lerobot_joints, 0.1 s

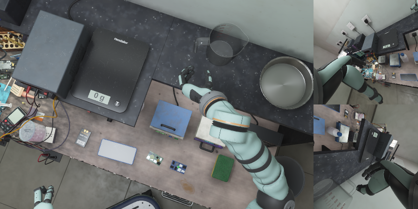R joints 32 76 9 102 97 -93 -37, 498 -483 1346, 62 -58 -53, 54 81 -25, 24, tips 13 21 105, 18 58 105, 3 58 105. L joints 140 38 -80 95 -110 109 -127, 338 -60 1446, 0 0 -100, -100 0 0, 81, tips 13 10 103, 18 -89 104, 3 -89 105. Torso joints 402. Camera 340 -293 2208, 15 -7 -99, -43 -90 0
{"right_j1.pos": 32.2, "right_j2.pos": 75.8, "right_j3.pos": 8.7, "right_j4.pos": 102.0, "right_j5.pos": 96.6, "right_j6.pos": -92.8, "right_j7.pos": -36.9, "right_grip.pos": 30, "right_thumb_x.pos": 12.7, "right_thumb_y.pos": 20.9, "right_thumb_z.pos": 104.7, "right_index_x.pos": 17.7, "right_index_y.pos": 57.8, "right_index_z.pos": 105.2, "right_middle_x.pos": 3.5, "right_middle_y.pos": 58.1, "right_middle_z.pos": 105.4, "left_j1.pos": 140.2, "left_j2.pos": 38.0, "left_j3.pos": -80.0, "left_j4.pos": 95.2, "left_j5.pos": -109.8, "left_j6.pos": 108.9, "left_j7.pos": -127.2, "left_grip.pos": 100, "left_thumb_x.pos": 12.7, "left_thumb_y.pos": 10.3, "left_thumb_z.pos": 103.3, "left_index_x.pos": 17.8, "left_index_y.pos": -89.0, "left_index_z.pos": 104.3, "left_middle_x.pos": 3.4, "left_middle_y.pos": -89.5, "left_middle_z.pos": 105.3, "t1.pos": 401.5}

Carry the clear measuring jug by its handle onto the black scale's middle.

{"right_j1.pos": 32.5, "right_j2.pos": 72.8, "right_j3.pos": 8.0, "right_j4.pos": 99.5, "right_j5.pos": 93.7, "right_j6.pos": -90.6, "right_j7.pos": -43.3, "right_grip.pos": 30, "right_thumb_x.pos": 12.7, "right_thumb_y.pos": 21.1, "right_thumb_z.pos": 104.7, "right_index_x.pos": 17.7, "right_index_y.pos": 57.1, "right_index_z.pos": 105.7, "right_middle_x.pos": 3.5, "right_middle_y.pos": 58.0, "right_middle_z.pos": 105.4, "left_j1.pos": 140.2, "left_j2.pos": 38.0, "left_j3.pos": -80.0, "left_j4.pos": 95.2, "left_j5.pos": -109.8, "left_j6.pos": 109.0, "left_j7.pos": -127.3, "left_grip.pos": 100, "left_thumb_x.pos": 12.7, "left_thumb_y.pos": 10.3, "left_thumb_z.pos": 103.3, "left_index_x.pos": 17.8, "left_index_y.pos": -89.0, "left_index_z.pos": 104.3, "left_middle_x.pos": 3.4, "left_middle_y.pos": -89.5, "left_middle_z.pos": 105.3, "t1.pos": 401.2}
